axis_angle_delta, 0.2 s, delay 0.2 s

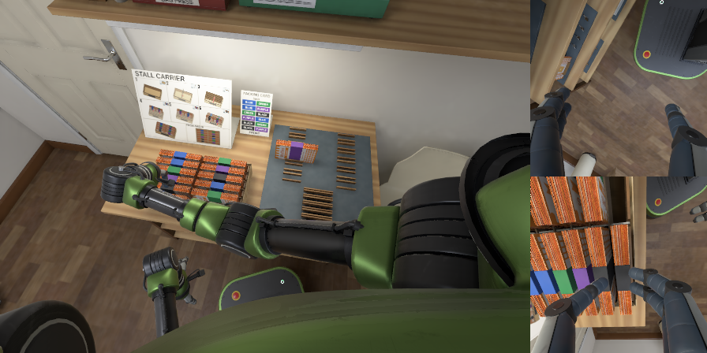R 513 242 155, 5 -1 -100, -91 42 -5, 28, tips 0 -23 146, 12 22 146, -12 22 146. L 223 237 -14, 17 2 -98, -98 -10 -17, 126, tips 0 75 145, 12 -74 147, -12 -74 147. Base. Head -15 62. Camera 94 -14 904, 45 -12 -88, -26 -97 0

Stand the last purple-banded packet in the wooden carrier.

right position: 1.7 -10.3 0.7; rotation: 0.07 0.99 -0.07 0.6; gripper: 3.0; thumb: 0.0 -0.1 0.0; index: 0.0 0.1 0.0; middle: 0.0 0.0 0.0
left position: 0.0 0.0 0.0; rotation: 1.00 -0.08 0.00 0.1
base: 0.0 0.0 0.0
